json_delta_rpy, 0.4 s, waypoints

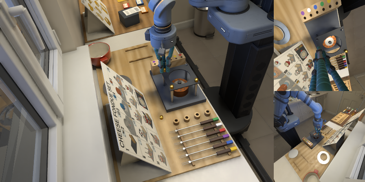R 480 210 981, 1 1 -100, -94 -35 -1, 14. Base. Camera 694 929 1662, -7 -68 -73, -96 24 -13

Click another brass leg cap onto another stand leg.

{"arm": {"position": {"x": -87.4, "y": -27.6, "z": 6.1}, "rotation": {"roll": -0.4, "pitch": 0.8, "yaw": -0.5}, "grip": 0.00}}
